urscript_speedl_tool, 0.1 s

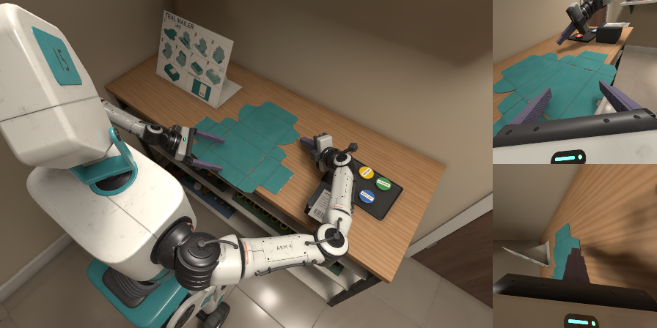R 210 854 686, -33 50 80, 19 87 -46, 0. L -121 860 629, 88 47 0, 0 0 -100, 122. Base. Camera 1701, -2 83 56, 100 2 0

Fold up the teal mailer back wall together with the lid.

speedl(in_tool([0.003, 0.002, 0.007, 0.00, 0.00, 0.00]), a=5) # right
rq_move(255) # right
speedl(in_tool([-0.037, 0.000, 0.018, 0.04, 0.05, 0.07]), a=5) # left
rq_move(12) # left
set_base([0.000, 0.000, 0.00])
